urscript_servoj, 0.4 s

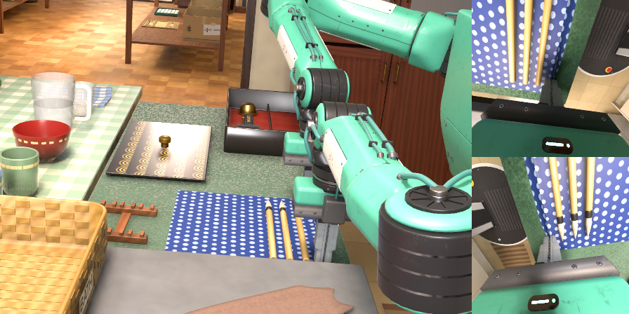R joints 102 24 -108 128 90 -73 12, 387 -44 733, 0 1 -100, 100 1 0, 2. L joints 84 49 -91 136 82 -89 -2, 386 167 733, 1 -1 -100, -100 0 -1, 2. Torso joints 421. Base. Camera 550 1092 1229, -2 -94 -35, -100 -1 8
servoj([1.7737, 0.4202, -1.8860, 2.2282, 1.5732, -1.2710, 0.2030]) # right
rq_move(251) # right
servoj([1.4585, 0.8472, -1.5819, 2.3812, 1.4394, -1.5537, -0.0338]) # left
rq_move(251) # left
set_torso([0.421])
set_base([0.000, 0.000, 0.0000])

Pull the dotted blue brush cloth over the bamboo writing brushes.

servoj([1.7821, 0.4283, -1.8663, 2.2063, 1.6254, -1.2855, 0.1631]) # right
rq_move(243) # right
servoj([1.4743, 0.8470, -1.5618, 2.3578, 1.4934, -1.5651, -0.0588]) # left
rq_move(255) # left
set_base([0.000, 0.000, 0.0001])
